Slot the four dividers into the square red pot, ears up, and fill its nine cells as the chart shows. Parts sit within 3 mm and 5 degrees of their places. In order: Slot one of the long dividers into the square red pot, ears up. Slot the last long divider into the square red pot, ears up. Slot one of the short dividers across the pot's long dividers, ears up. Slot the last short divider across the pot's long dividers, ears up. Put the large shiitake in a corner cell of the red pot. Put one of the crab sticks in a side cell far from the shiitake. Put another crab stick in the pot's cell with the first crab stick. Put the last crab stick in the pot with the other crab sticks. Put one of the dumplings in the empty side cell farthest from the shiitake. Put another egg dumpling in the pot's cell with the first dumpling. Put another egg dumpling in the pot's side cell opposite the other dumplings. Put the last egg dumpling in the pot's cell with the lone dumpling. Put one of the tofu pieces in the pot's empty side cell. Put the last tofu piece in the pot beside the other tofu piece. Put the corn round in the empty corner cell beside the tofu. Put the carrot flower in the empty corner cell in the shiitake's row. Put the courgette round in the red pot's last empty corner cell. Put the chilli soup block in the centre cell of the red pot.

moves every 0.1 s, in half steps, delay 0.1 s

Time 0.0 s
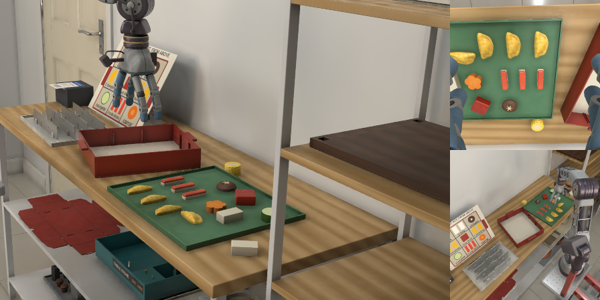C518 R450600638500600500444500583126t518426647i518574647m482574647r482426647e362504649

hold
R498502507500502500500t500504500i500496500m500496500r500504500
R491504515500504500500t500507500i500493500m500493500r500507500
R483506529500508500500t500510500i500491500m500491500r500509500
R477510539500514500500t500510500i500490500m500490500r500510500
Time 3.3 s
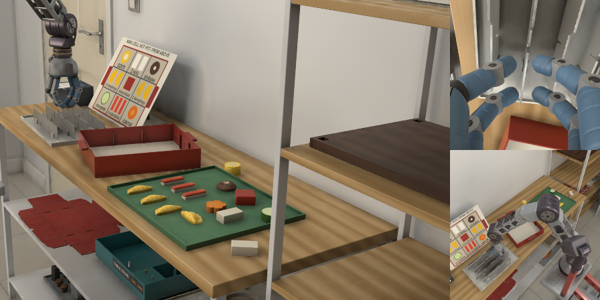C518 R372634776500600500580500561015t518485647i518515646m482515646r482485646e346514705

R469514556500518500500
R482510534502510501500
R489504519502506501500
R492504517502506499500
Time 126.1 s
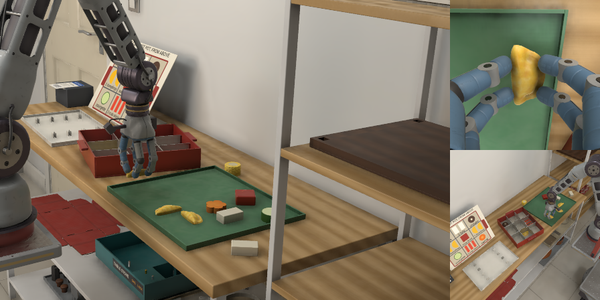C518 R447641654500600500436500577024t518481646i518521646m482520646r482480646e408507606

R448484594500440500500
R442498604500432500500
R443500606501430502500
R443500606501432502500
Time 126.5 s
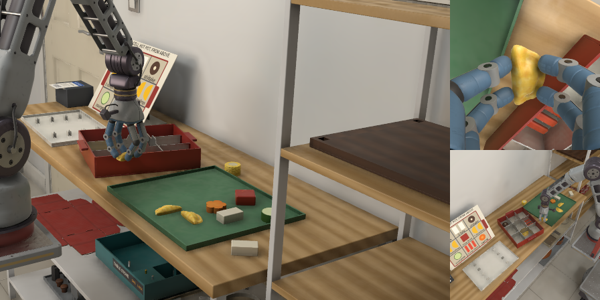C518 R436639674501600500409501542024t518481646i518521646m482520646r482480646e404509615

R443502606501432502500
R443500606502432499500t500501500
R444500603502432499500
R447500598502436499500
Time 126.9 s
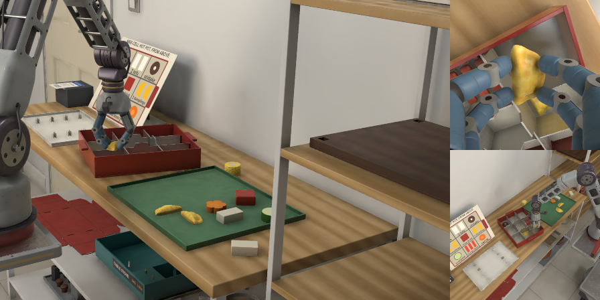C518 R424639695501600500400501495024t518481646i518521646m482520646r482480646e400515628

R452502587501444502500
R466500560501460502500
R480500534502478501500
R491500515502490499500
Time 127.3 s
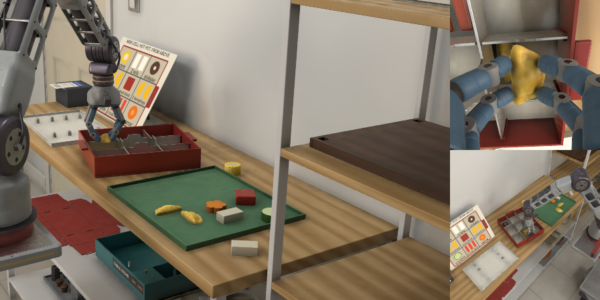C518 R417639708500600500406500466024t518481646i518521646m482520646r482480646e398519635

Rm500498499
hold
hold
hold
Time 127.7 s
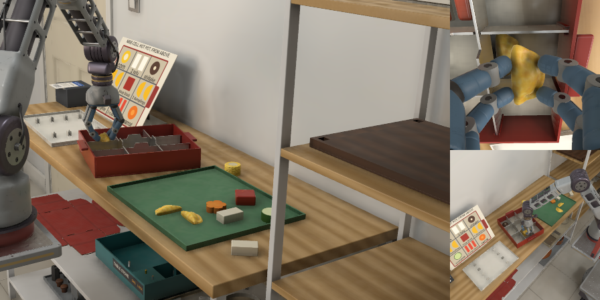C518 R416639709501600501407501464024t518481646i518521646m482520646r482480646e397520636

R502520499500494500500
R503538497500488500500
R503544497500490500500
R502532499
R501520502
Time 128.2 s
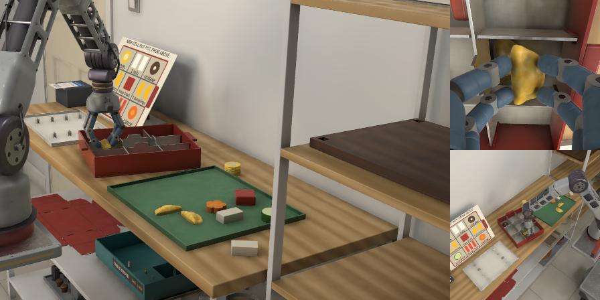C518 R417645709501600500409501459024t518481646i518521646m482520646r482480646e398522638

R500508500
hold
hold
Ri500499500m500499500r500501500
Rt500501500i500499500m500499500r500501500
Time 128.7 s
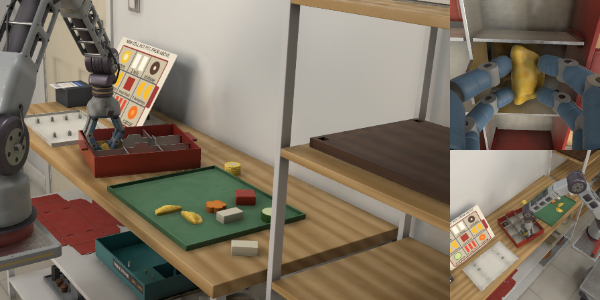C518 R417648709501600501409501459024t518481646i518521646m482520646r482480646e399523639

Rt500499500i500501500m500501500r500499500
hold
Rt500497500i500502500m500502500r500498500
Rm500502500r500498500
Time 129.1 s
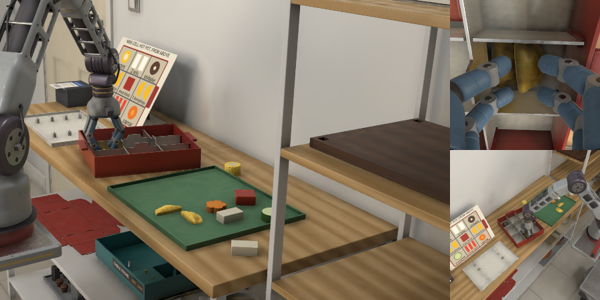C518 R417648709501600501409501459026t518479646i518522646m482521646r482479646e399523639

R500490500t500498500
R500474500m500502500
R500462500r500499500
R500460500
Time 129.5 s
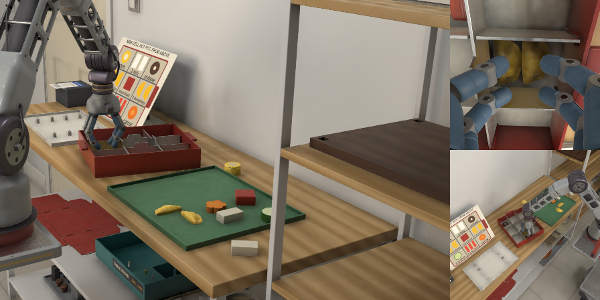C518 R417643709501600501409501459029t518477646i518523646m482523646r482477646e398521637

R500472500
R500486500
hold
hold
